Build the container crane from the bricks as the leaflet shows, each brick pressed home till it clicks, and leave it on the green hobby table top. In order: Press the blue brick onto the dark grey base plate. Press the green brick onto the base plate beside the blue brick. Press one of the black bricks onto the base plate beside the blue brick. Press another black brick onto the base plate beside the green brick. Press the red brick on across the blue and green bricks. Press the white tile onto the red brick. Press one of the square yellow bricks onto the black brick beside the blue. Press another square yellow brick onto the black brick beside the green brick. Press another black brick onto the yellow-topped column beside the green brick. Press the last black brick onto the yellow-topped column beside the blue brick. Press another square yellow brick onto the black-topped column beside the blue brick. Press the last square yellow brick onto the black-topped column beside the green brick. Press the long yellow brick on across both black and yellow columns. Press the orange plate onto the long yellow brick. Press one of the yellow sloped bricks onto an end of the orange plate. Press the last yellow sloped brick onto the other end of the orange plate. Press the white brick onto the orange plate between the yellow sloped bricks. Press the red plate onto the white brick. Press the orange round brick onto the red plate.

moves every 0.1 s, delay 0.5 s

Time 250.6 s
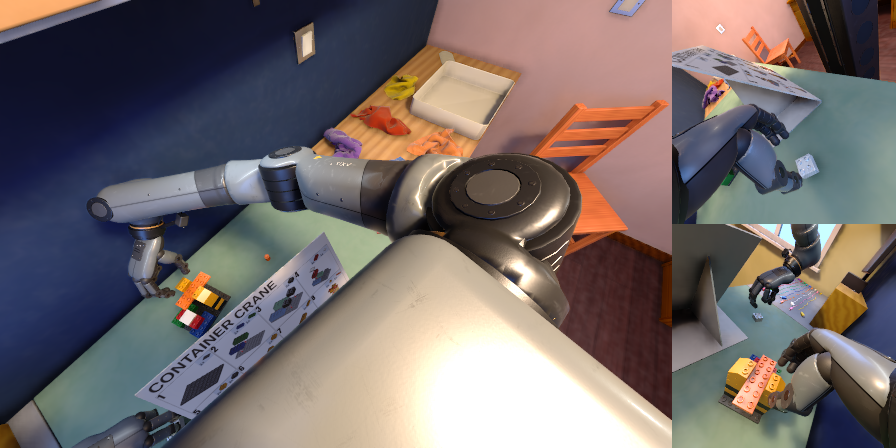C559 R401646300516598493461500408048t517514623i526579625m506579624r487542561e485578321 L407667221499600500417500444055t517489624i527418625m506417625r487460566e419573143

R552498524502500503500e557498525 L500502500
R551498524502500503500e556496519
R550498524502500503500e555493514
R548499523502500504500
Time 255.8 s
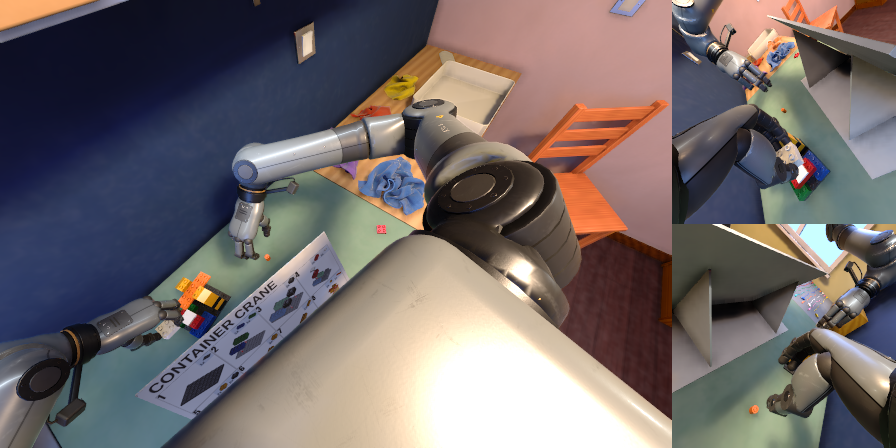C559 R450645324500600502461502408050t516513624i527579624m506580625r487540567e543576346 L407642276492600505440499420027t517476624i525433625m506433625r487458557e405591168

L500520505501495501500
L500519498501497501500
L501514498
L500509499
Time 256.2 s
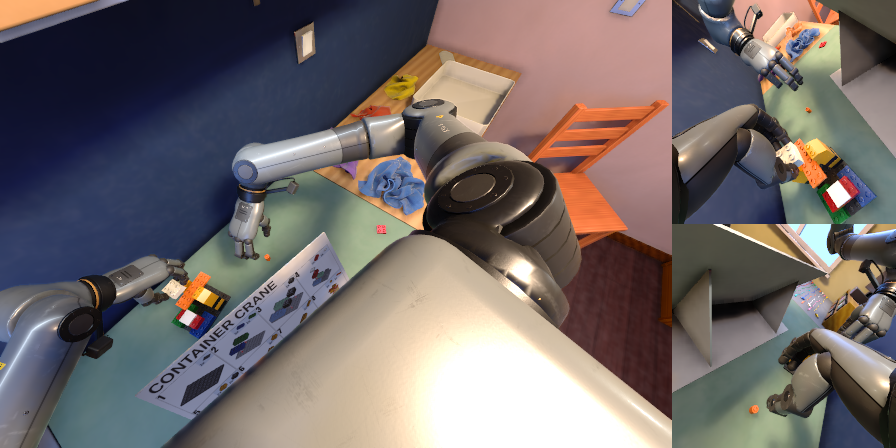C559 R450645324500600502461501408050t516513624i527579624m506580625r487540567e543576345 L408639295490599506450500413027t517476624i525433625m506433625r487458557e403598184

L500505500
hold
hold
hold
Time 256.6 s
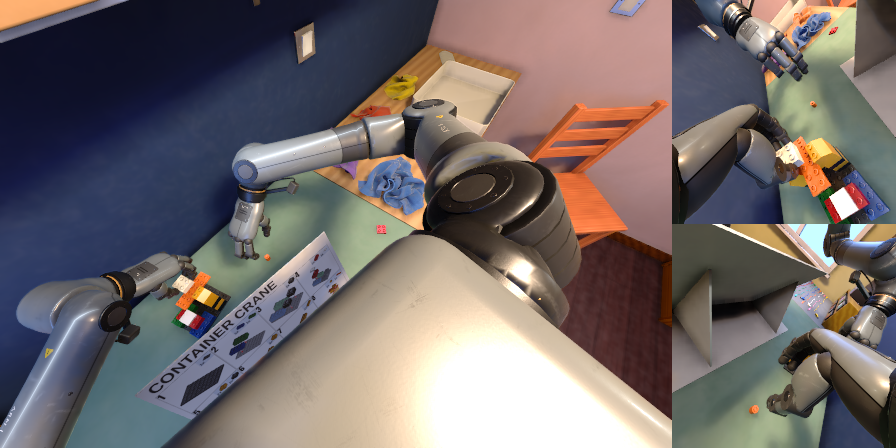C559 R450645324500600502461501408050t516513624i527579624m506580625r487540567e543576346 L407646296488599506454500411027t517476624i525433625m506433625r487458557e405601185

hold
L500500500
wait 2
L501503499500499499500t501482495i499509497m500508497
L502505499t502472491i499514495m500513495
